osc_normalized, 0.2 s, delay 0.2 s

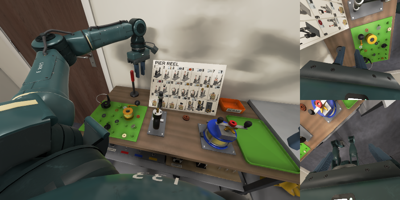R 317 -154 317, 0 0 -100, 0 -100 0, 110. L 483 408 227, 1 0 -100, -100 6 -1, 30. Base. Head 37 40. Camera 97 51 482, 61 46 -64, 60 -80 0

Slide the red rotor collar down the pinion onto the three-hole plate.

[0.000, 0.000, 0.000, 0.000, 0.000, 0.000, -1.00, -0.002, -0.002, -0.001, 0.000, 0.000, 0.000, 0.46, 0.000, 0.000, 0.000, 0.000, 0.000]
